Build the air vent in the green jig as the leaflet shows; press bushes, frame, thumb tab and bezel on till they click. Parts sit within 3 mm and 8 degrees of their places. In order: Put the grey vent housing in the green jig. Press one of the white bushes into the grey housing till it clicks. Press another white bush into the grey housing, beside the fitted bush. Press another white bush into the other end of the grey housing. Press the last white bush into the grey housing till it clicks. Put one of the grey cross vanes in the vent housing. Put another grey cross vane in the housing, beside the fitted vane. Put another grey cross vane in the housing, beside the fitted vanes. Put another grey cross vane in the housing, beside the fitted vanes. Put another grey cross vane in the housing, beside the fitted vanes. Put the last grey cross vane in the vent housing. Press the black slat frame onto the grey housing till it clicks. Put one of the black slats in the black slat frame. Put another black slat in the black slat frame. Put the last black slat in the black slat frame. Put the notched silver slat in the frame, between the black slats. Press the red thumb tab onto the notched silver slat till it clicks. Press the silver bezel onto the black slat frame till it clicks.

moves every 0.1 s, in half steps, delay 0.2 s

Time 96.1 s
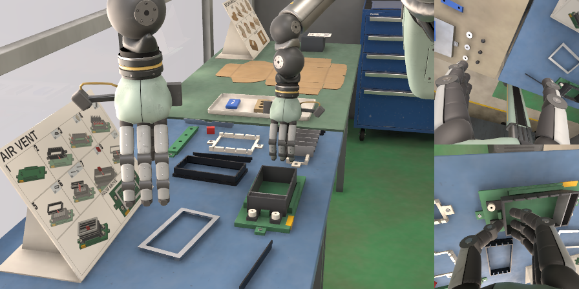C523 R540645583496599485473485405013t500484645i523514646m500514646r477515647e591536640 L473586436500600500494500600126t500576645i523426647m500426647r477426647e527486391

R534508595e561486510
R533510591e558494506
R532510587
R531510579
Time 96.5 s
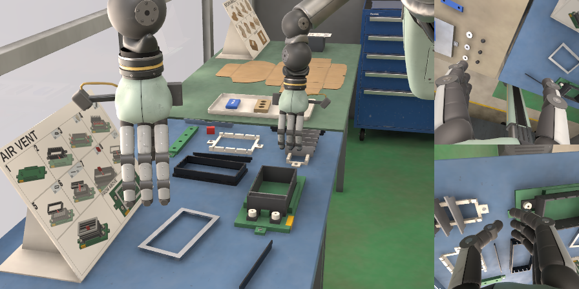C523 R548646606496599486472485405013t500484645i523514646m500514646r477515647e608534643 L474586436500600500494500600126t500576645i523426647m500426647r477426647e527486391

R526510566
R519510551
R513508534
R508508521
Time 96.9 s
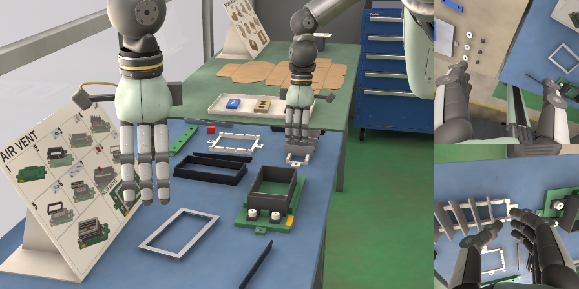C523 R555649624496599486472485405013t500484645i523514646m500514646r477515647e618534644 L474586436500600500494500600126t500576645i523426647m500426647r477426647e527486391

R504504509
R502500502
hold
hold
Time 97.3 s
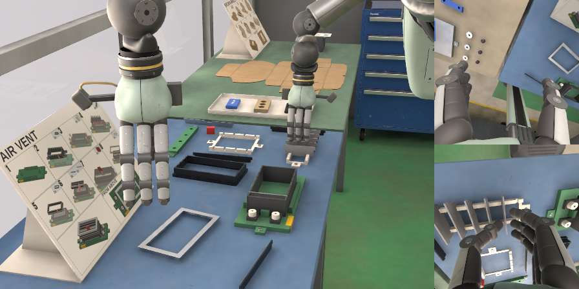C523 R557651629496599486472485405013t500484645i523514646m500514646r477515647e620534644 L473586436500600500494500600126t500576645i523426647m500426647r477426647e527486391

hold
hold
R502498498
R501498496
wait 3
